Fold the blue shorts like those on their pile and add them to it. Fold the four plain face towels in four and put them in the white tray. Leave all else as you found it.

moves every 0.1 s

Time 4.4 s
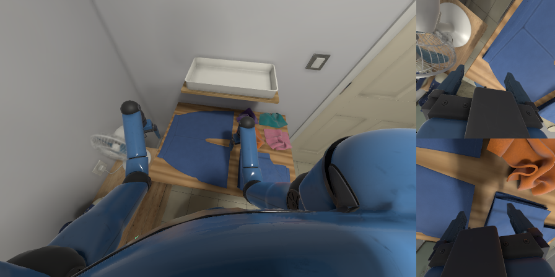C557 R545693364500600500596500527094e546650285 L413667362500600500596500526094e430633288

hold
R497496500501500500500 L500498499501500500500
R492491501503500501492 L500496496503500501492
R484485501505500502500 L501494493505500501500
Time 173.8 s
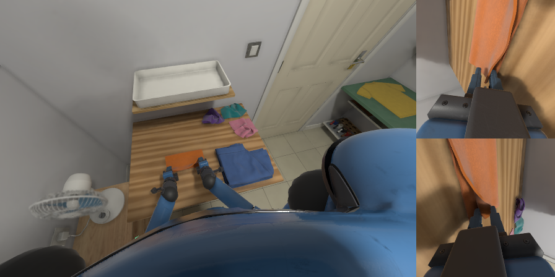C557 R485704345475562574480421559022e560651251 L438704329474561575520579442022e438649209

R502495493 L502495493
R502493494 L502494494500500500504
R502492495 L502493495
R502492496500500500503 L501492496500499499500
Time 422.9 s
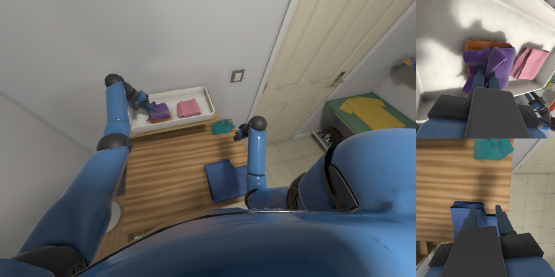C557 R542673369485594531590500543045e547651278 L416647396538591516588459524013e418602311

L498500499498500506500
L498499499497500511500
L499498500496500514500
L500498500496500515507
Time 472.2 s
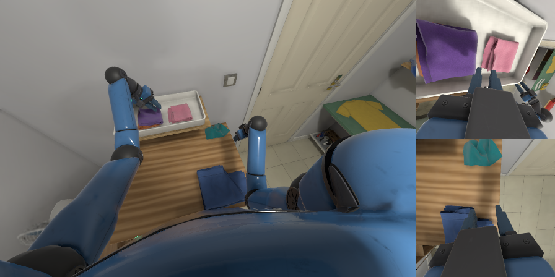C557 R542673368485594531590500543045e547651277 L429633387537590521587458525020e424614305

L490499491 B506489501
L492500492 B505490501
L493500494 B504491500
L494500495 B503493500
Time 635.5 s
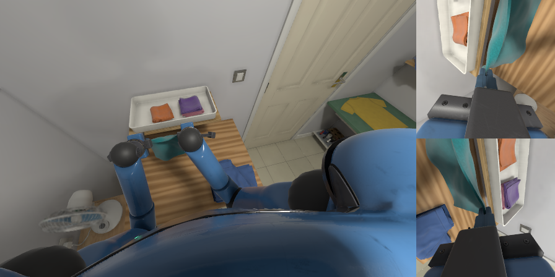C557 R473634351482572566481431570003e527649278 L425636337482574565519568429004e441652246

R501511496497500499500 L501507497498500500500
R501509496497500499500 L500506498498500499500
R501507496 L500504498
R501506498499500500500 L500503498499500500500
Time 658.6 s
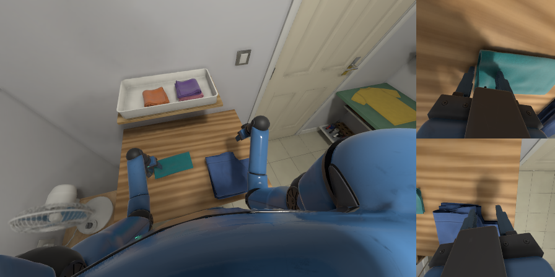C557 R546674369485594531590500543045e548651278 L414715334516598506593483533049e434649256

L503500501
L503501501
L503501501500500500496
L503501501
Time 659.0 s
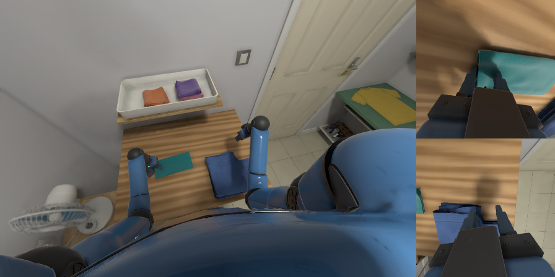C557 R546674369485594531590500543045e548651278 L415715334516598506593483533042e434649256

L503501501500500500496
L503502501
L503502501500500500496
L504502501
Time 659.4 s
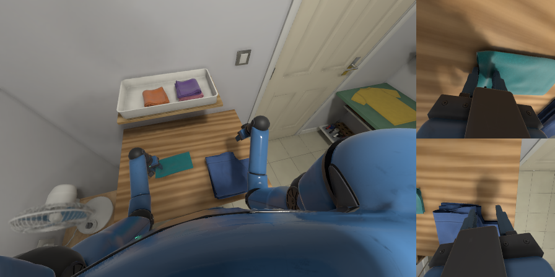C557 R546674369485594531590500543045e548651279 L417715335516599506593483533034e434649257

L504501501500500499496
L504502501
L503502501500500500496
hold
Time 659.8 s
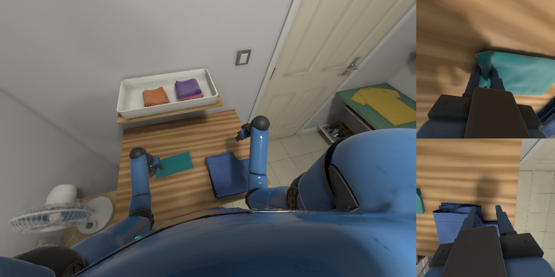C557 R546674369485594531590500543045e548651278 L418716335516599506593483533027e435649257

L501502500500500500496
hold
L500502499500500500496
hold
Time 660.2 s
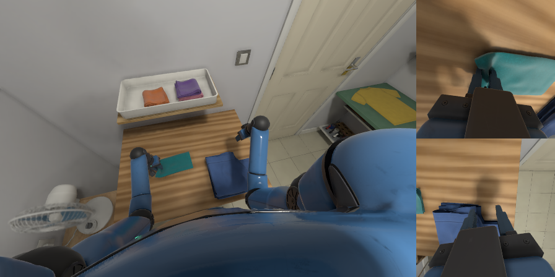C557 R545674369485594531590500543045e548651278 L418715335516598506593483533020e435649257

L499502499500500500496
hold
L499503499499500500496
hold
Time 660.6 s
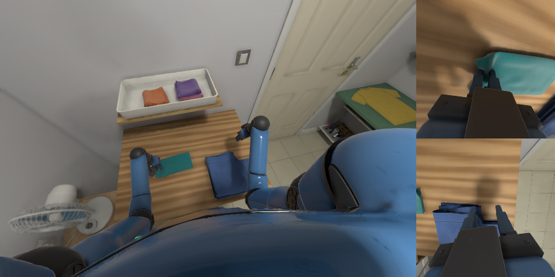C557 R545674369485594531590500543045e548651279 L418715335517598506593482533016e434649257

L499502499500500501496
hold
L499503499499500500496
L499503499499500500500
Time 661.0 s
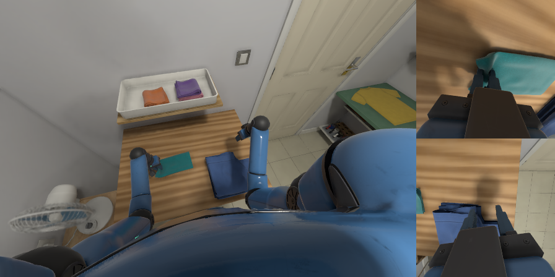C557 R545674369485594531590500543045e548651278 L418715335517598506593482533015e434649257

L499502499
hold
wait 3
L499500499
L499498499500500501500
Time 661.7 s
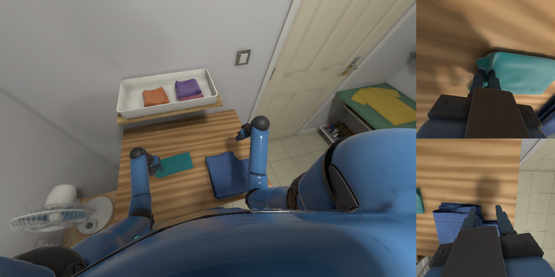C557 R545674369485594531590500543045e548651278 L418715335517598506593482533015e434649257

L499496499500500502506
L500493500
L501491500499500501506
L501489500499500501500
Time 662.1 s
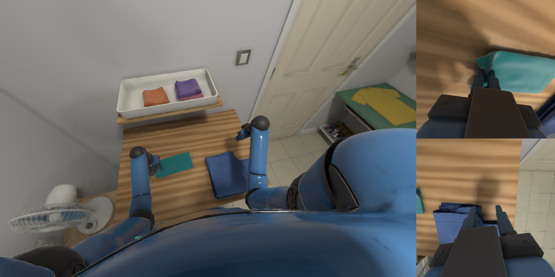C557 R546674369485594531590500543045e548651278 L418712335515599506593484533013e435649256

L501488500499500501506
L502487500499500502500
L503486501500500504500
L505486502500500505500
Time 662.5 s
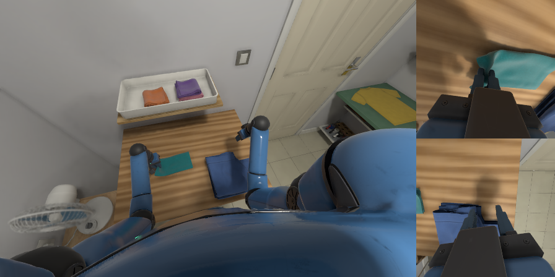C557 R546674369485594531590500543045e548651278 L419707335511599505594488533013e436649256

L507486502499500505500
L508485503499500506500
L510486503500500507500
L512488504500500507500
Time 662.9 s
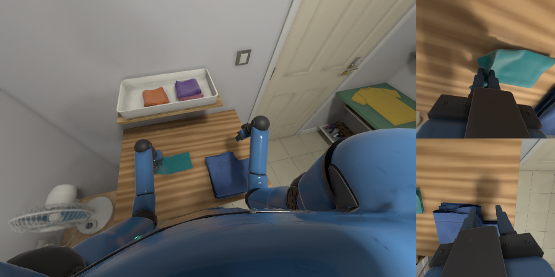C557 R546674369485594531590500543045e548651278 L422701336503600504594495533013e438650256

L512491504499500507500
L511493504500500507500
L511496504500500507500
L512497503499500506500
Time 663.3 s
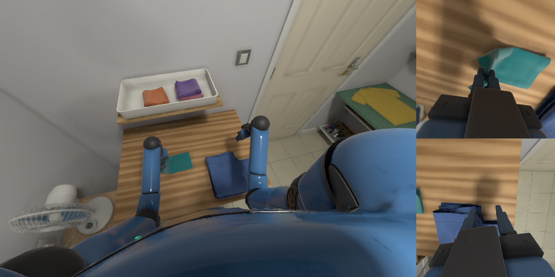C557 R546674369485594531590500543045e548651278 L427697338492600504594506533013e441649257

L513497504499501506500
L512497504500501507500
L512498504500500507500
L513498504500500507500
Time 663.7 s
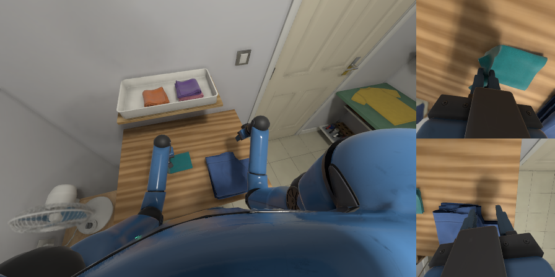C557 R546674369485594531590500543045e548651278 L433696340481598503593517533013e443649259

L513498504500500507500
L512499504500500507500
L512499504499501506500
L511500504499501506500
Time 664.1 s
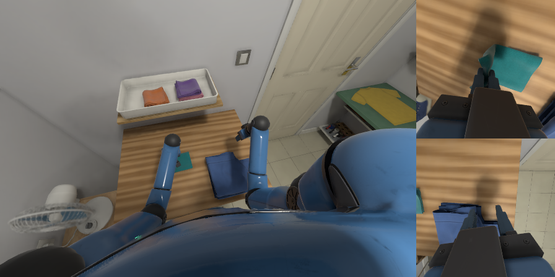C557 R546674369485594531590500543045e548651278 L439696342471596502591527532013e446648262

L510501503499500507500
L510502503499500507500
L510503503499500507500
L509504503498500506500
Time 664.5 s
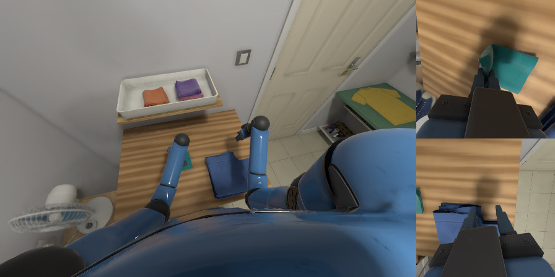C557 R546674369485594531590500543045e548651278 L443697343461592500587537531013e450647265

L509504503498501506500
L509505503499501507500
L509506503499500507500
L509506503499500506500
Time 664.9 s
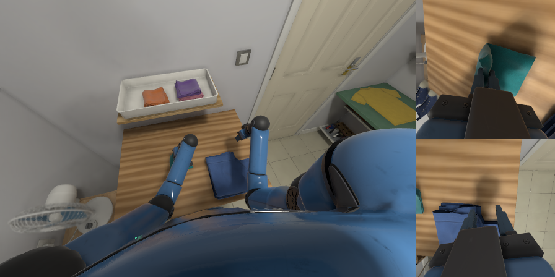C557 R546674369485594531590500543045e548651278 L447699345451587498583547530013e453644269

L509506503498501506500
L509506503498501506500
L509507503498500506500
L509507503498499506500
